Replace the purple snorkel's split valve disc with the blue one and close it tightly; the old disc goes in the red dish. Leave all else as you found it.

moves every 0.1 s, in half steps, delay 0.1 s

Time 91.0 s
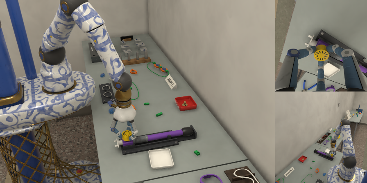C530 R482690478500600500594500535035t500476645i522512646m476513645e445557495

R502498499502396499500e473508464
R502500501499394498500
R502500501499394498500
R502500501500396500500
R502500501500396500500
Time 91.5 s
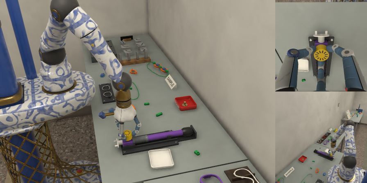C530 R482690477500600500521500598035t500476645i522512646m476513645e439560486

R502498501502394499500
R501498502502396499500
R501500502499398498500i469484481m531485482
R500500500499400498500
R500500500500412500500e474520470
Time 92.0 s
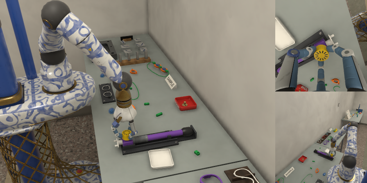C530 R483690477500600500429501571035t500477645i522512646m476513645e432563479

R500500500500448500500
R500500500502482499500
hold
hold
R498498501500502500500t500517492i476488487m525489488
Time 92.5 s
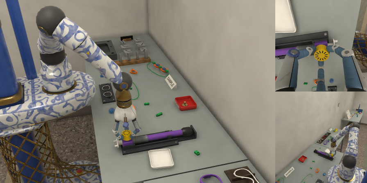C530 R483690477500600500410500544035t500477645i522512646m476513645e429566474

R498498501500504500500t500506498i491496497m509496497
R500500500500510500500t500499500i501500500m499500500
R500500500500522500500t500499500i501501500m499500500
R501498502500556500500t500498500i501501500m499500500
R501498502500590500500t500498500i501501500m499500500
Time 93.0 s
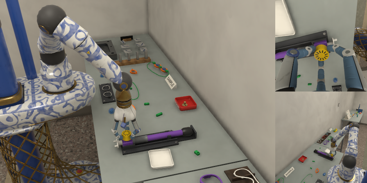C530 R483690477500600500417500556039t500474646i524513646m474515646e430566475

R501500502500604500500t500494500i504503500m496502500
R500500500500606500500t500494500i504503500m496503500
R500500500501606502500i504503500m498502500
R500498500499604502500i502502500
R500500500499604502500
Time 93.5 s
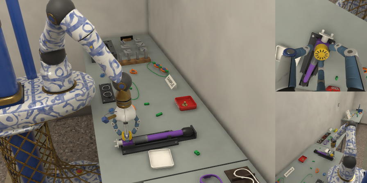C530 R483690478500600500502500600050t500467646i529516647m471517646e436561483

R501500502500606500500
R500500500500606500500
R500498500501604502500
R500500500501604502500
R500500500498604501500t500502500i498499500m502499500
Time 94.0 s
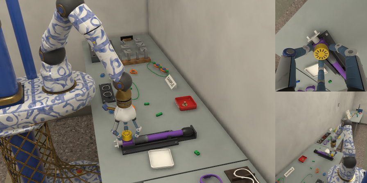C530 R483690478500600500586500551051t500467646i529517647m471517646e442558491

R501500502498590501500t500504500i496497500m504498500
R501498502500574500500
R500500500500542500500t500504500i496498500m503498500
R499500498500504500500t500504500i496498500m503498500
R500500500500454500500i496498500m503498500
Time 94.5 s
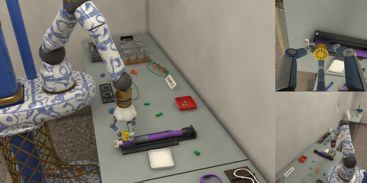C530 R483690478500600500599500489042t500472646i525514647m475515646e447557498

R500500500500412500500t500498500i496498500m503498500e478504469
R499498498500394500500i499499500m500501500
R499498498502394499500t500510497i489493495m512494496
R500500500502396499500t500521492i477486487m522487488
R500500500499394498500t500527488i469481480m530482481
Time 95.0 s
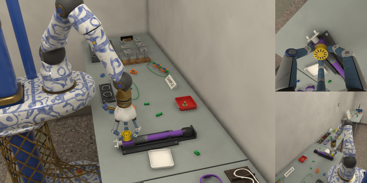C530 R483690478500600500574500568037t500472646i521514646m477513646e442558491

R500500500499394498500i471482481
R500500500500394500500
R499498498500394500500
R502498499500394500500
R500500500500394500500
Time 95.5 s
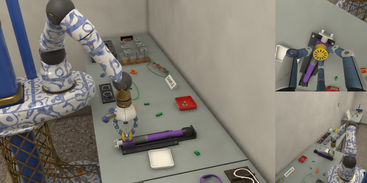C530 R483690477500600500481500598035t500474646i520514646m478513645e436561483

R500500500501396498500
R502500499501402498500
R502498499500414500500
R502494499500448500500
R500492500
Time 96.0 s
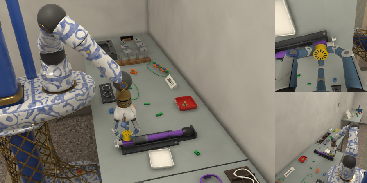C530 R483689477500600500412500547035t500474646i520514646m478513645e430565475

hold
R500498500
hold
hold
hold
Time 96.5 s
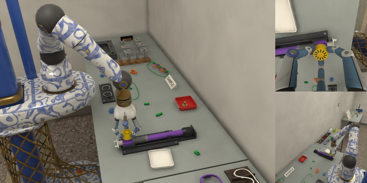C530 R483688477500600500410500544035t500474646i520514646m478513645e428565475

R500496500
R500492500
Ri473482483m530484482
R500498500
hold
